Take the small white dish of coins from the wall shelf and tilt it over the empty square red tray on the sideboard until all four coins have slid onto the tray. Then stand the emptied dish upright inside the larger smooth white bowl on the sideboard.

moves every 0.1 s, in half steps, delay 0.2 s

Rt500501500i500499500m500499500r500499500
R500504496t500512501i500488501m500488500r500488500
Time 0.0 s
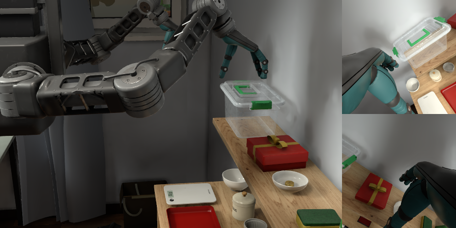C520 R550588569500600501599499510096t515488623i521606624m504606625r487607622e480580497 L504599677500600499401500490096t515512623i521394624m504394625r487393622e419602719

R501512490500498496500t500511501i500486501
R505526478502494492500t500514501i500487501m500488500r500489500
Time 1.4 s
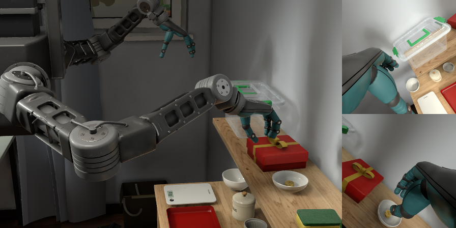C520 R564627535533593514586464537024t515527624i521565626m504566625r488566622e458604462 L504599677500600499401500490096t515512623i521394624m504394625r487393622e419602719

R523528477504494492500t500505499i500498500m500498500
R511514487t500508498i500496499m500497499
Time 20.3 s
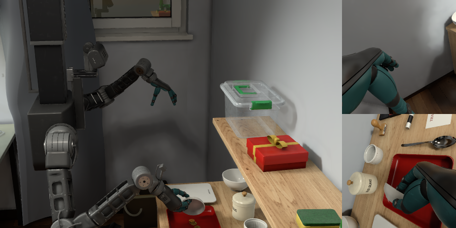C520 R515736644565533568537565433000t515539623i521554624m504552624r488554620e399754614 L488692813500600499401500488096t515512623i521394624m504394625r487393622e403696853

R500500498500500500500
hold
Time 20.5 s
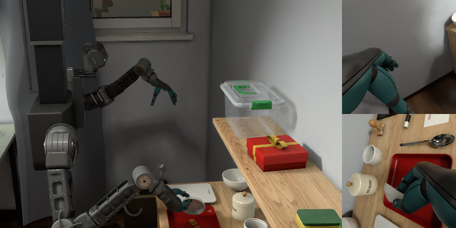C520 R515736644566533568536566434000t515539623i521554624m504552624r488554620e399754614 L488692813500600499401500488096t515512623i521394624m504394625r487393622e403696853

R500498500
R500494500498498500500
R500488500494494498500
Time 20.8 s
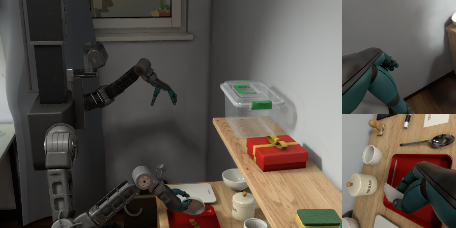C520 R515736644566533568536566434000t515539623i521554624m504552624r488554620e399754614 L488692813500600499401500488096t515512623i521394624m504394625r487393622e403696853

R502476500488488495500
R502466500484482493500
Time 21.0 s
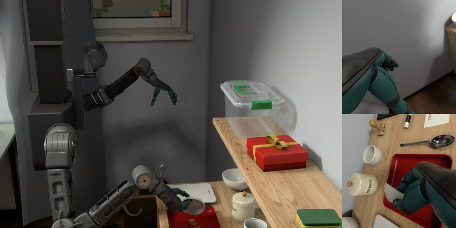C520 R515735644565534568537564433000t515539623i521554624m504552624r488554620e400753613 L488692813500600499401500488096t515512623i521394624m504394625r487393622e403696853

R504460502478478491500
R508458506474476491500
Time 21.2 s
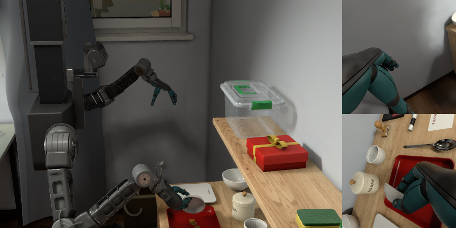C520 R515731644562536570543559432000t515539623i521554624m504552624r488554620e401751610 L488692813500600499401500488096t515512623i521394624m504394625r487393622e403696853

R515460517474474491500
R523466529473474489500e543470480
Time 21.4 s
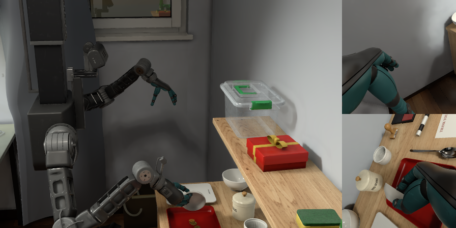C520 R516728645557541571550552430000t515539623i521554624m504552624r488554620e404748606 L488692813500600499401500488096t515512623i521394624m504394625r487393622e403696853

R532474540473474489500e550472489
R536480548471474489500e556472495
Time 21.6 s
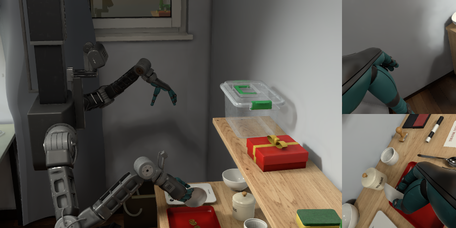C520 R518724648552546572558543431000t515539623i521554624m504552624r488554620e408745604 L488692813500600499401500488096t515512623i521394624m504394625r487393622e403696853

R539482552471474489500
R539482554471476489500
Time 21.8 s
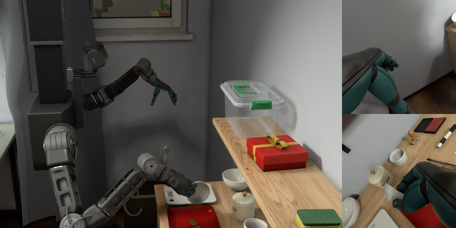C520 R521722653546552572566534433000t515539623i521554624m504552624r488554620e414742603 L488692813500600499401500488096t515512623i521394624m504394625r487393622e403696853

R539482554473476489500
R539484554473476489500
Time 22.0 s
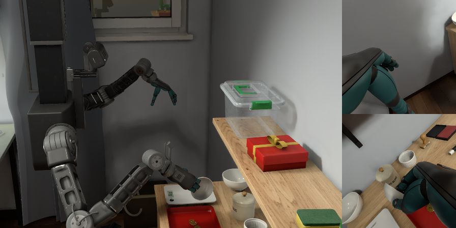C520 R525721658542558570573525436000t515539623i521554624m504552624r488554620e420739603 L488692813500600499401500488096t515512623i521394624m504394625r487393622e403696853

R539488554471476487500
R537490554471476487500t500511497m500499500r500498499e551482525
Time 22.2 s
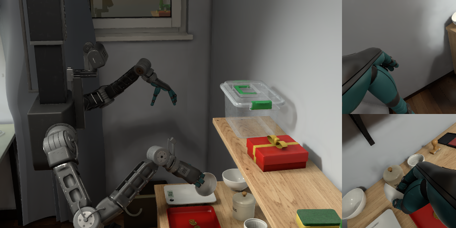C520 R529719663538563568579516440000t515539623i521554624m504552624r488554620e426736604 L488692813500600499401500488096t515512623i521394624m504394625r487393622e403696853

R537492552471476489500e547484528
R535494552471476489500e545484528
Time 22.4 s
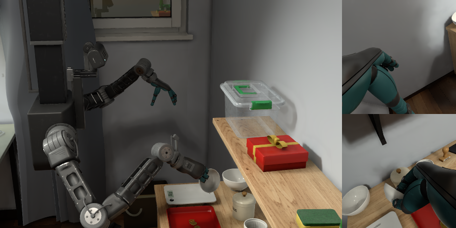C520 R534718670535570563585504448000t515539624i521554624m504552624r488554620e432734607 L488692813500600499401500488096t515512623i521394624m504394625r487393622e403696853

R535496552471476487500
R535498550471476487500
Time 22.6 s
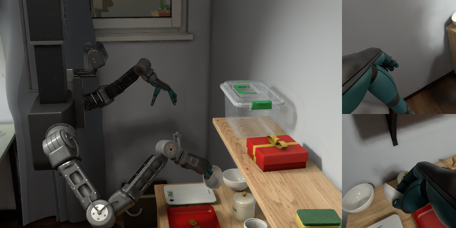C520 R536718674533574559588498453000t515539624i521554624m504552624r487554620e437732610 L488692813500600499401500488096t515512623i521394624m504394625r487393622e403696853

R535498552471478487500
R535498552471478487500
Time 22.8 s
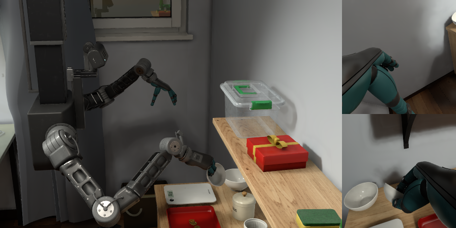C520 R540718679531578554592490462000t515539624i521554624m504552624r487554620e441730612 L488692813500600499401500488096t515512623i521394624m504394625r487393622e403696853

R535496552471478487500
R535498550471478487500
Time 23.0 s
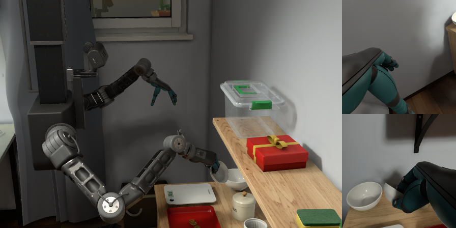C520 R543718685531582548594483470000t515539624i521554624m504552624r487554620e445728615 L488692813500600499401500488096t515512623i521394624m504394625r487393622e403696853

R535498552471478487500
R535498552471478487500
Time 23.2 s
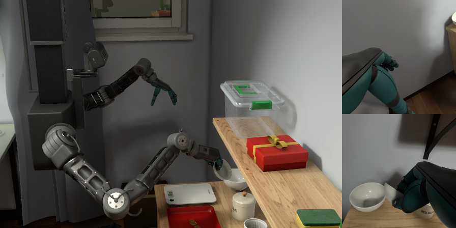C520 R547718689530586542595476480000t515539624i521554624m504552624r487554620e449725619 L488692813500600499401500488096t515512623i521394624m504394625r487393622e403696853

R535500554471478487500e534480544
R535504556469478488500e532480548
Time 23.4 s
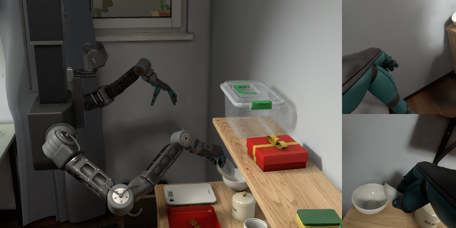C520 R551718695531588535595470490000t515539624i521554624m504552624r487554620e453723623 L488692813500600499401500488096t515512623i521394624m504394625r487393622e403696853

R537506558469478488500
R537506558471480487500
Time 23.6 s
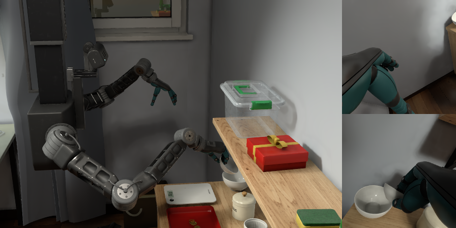C520 R554719700532591528594466501000t515539624i521554624m504552624r487554620e456721628 L488692813500600499401500488096t515512623i521394624m504394625r487393622e403696853

R535508552473482487500e528468539
R528508547477484489500e523462527
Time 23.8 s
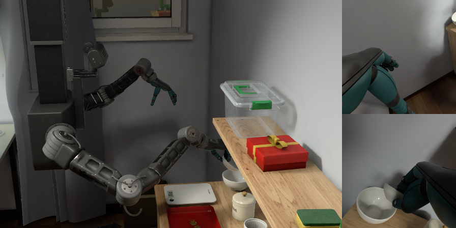C520 R558720706534592520592463512000t515539624i521554624m504552624r487554620e459718632 L488692813500600499401500488096t515512623i521394624m504394625r487393622e403696853

R522504531484488493500e519466517
R513502519490494495500e513476511
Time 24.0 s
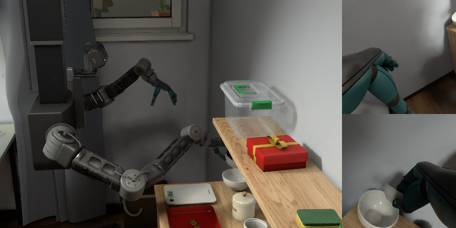C520 R562721711537592514590461521000t515539624i521554624m504552624r487554620e462714636 L488692813500600499401500488096t515512623i521394624m504394625r487393622e403696853

R506502510e506488504
Re502494500
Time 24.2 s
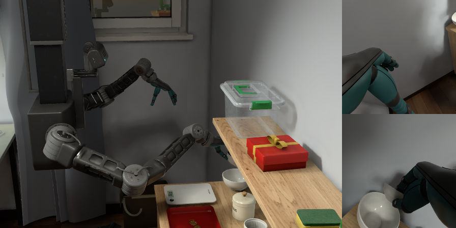C520 R563721713538592511589461525000t515539624i521554624m504552624r487554620e463711637 L488692813500600499401500488096t515512623i521394624m504394625r487393622e403696853

hold
R500498500500498500500
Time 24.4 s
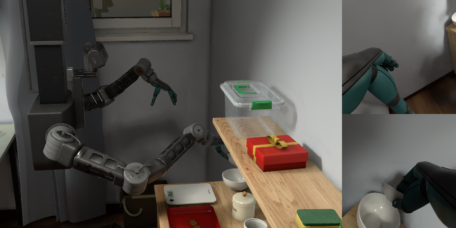C520 R564721713538592511588460525000t515539624i521554624m504552624r487554620e464711637 L488692813500600499401500488096t515512623i521394624m504394625r487393622e403696853

R500500500
hold
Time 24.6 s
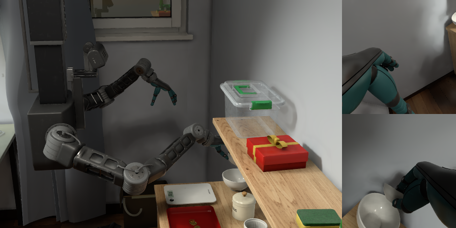C520 R564721713538592511588460525000t515539624i521554624m504552624r487554620e464711637 L488692813500600499401500488096t515512623i521394624m504394625r487393622e403696853

hold
hold
R502510502
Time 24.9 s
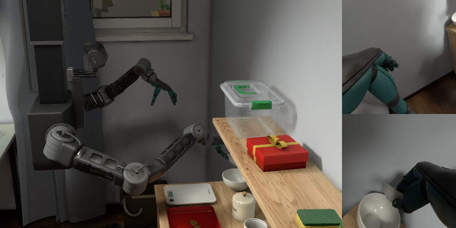C520 R564721713538592511588460526000t515539624i521554624m504552624r487554620e464711637 L488692813500600499401500488096t515512623i521394624m504394625r487393622e403696853

R506524506e502496502
R512542509498500502500e502494506
R518552509e503500514
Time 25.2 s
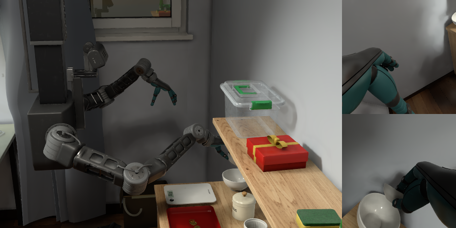C520 R564722713538592511588460526000t515539624i521554624m504552624r487554620e464711637 L488692813500600499401500488096t515512623i521394624m504394625r487393622e403696853

R516554507
R510550505
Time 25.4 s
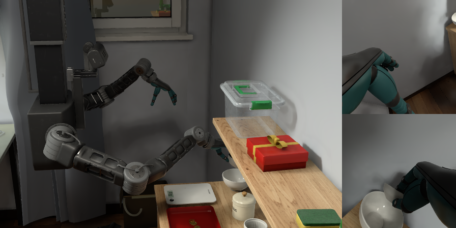C520 R565727714537592511589461526000t515539624i521554624m504552624r487554620e464710638 L488692813500600499401500488096t515512623i521394624m504394625r487393622e403696853

R506544504
R504540502
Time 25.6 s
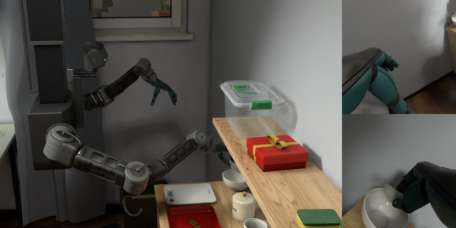C520 R567733715537592511589461526000t515539624i521554624m504552624r487554620e464712640 L488692813500600499401500488096t515512623i521394624m504394625r487393622e403696853

R504532500500500500500
R502528500
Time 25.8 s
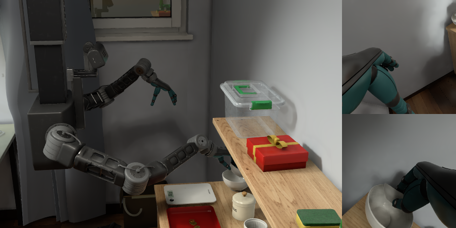C520 R568737715537592511589461526000t515539624i521554624m504552624r487554620e463713640 L488692813500600499401500488096t515512623i521394624m504394625r487393622e403696853

R500524500
R498518500
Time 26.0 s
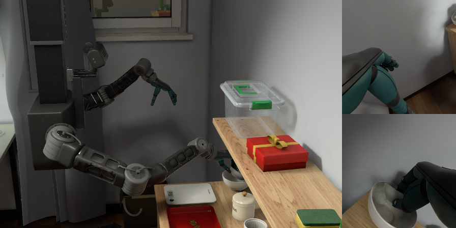C520 R568740715537592511589462526000t515539624i521554624m504552624r487554620e463714641 L488692813500600499401500488096t515512623i521394624m504394625r487393622e403696853

R500512498
R500506498
